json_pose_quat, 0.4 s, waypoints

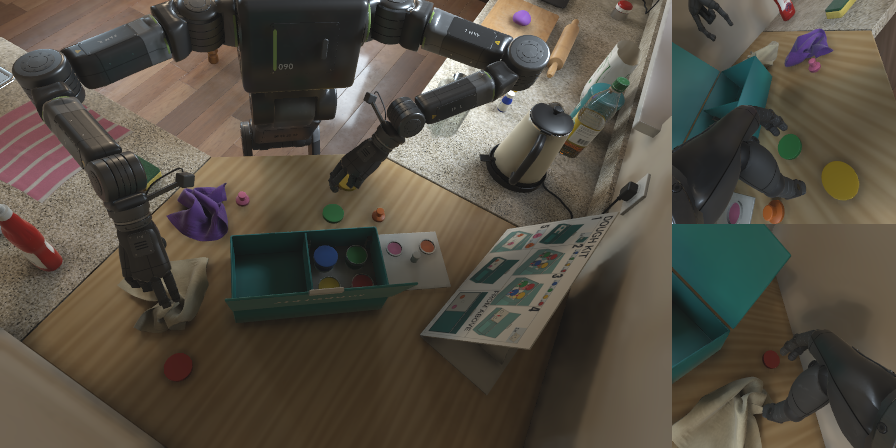R 533 -345 183, 1 1 -100, 98 18 1, 74, tips 15 2 125, 24 91 126, 6 91 125, -10 40 66, -21 39 60. L 282 92 97, -8 -4 -100, -40 92 0, 76, tips 15 -1 125, 24 -93 125, 6 -93 126, -10 -41 66, -22 -40 59. Base. Camera 926 -199 988, -49 22 -85, 22 97 12
{"right": {"position": [0.533, -0.345, 0.183], "rotation": [0.001, 0.641, 0.768, 0.004], "gripper": 0.074, "thumb": [0.015, 0.002, 0.125], "index": [0.024, 0.091, 0.126], "middle": [0.006, 0.091, 0.125], "ring": [-0.010, 0.040, 0.066], "little": [-0.021, 0.039, 0.060]}, "left": {"position": [0.282, 0.092, 0.097], "rotation": [0.041, 0.205, -0.978, 0.010], "gripper": 0.076, "thumb": [0.015, -0.001, 0.125], "index": [0.024, -0.093, 0.125], "middle": [0.006, -0.093, 0.126], "ring": [-0.010, -0.041, 0.066], "little": [-0.022, -0.040, 0.059]}, "base": [0.000, 0.000, 0.000]}

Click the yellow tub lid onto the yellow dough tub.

{"right": {"position": [0.532, -0.345, 0.183], "index": [0.024, 0.090, 0.126]}, "left": {"position": [0.237, 0.115, 0.054], "rotation": [0.044, 0.135, -0.990, 0.006], "gripper": 0.071, "thumb": [0.015, -0.004, 0.125], "index": [0.024, -0.091, 0.125], "middle": [0.006, -0.091, 0.125]}}
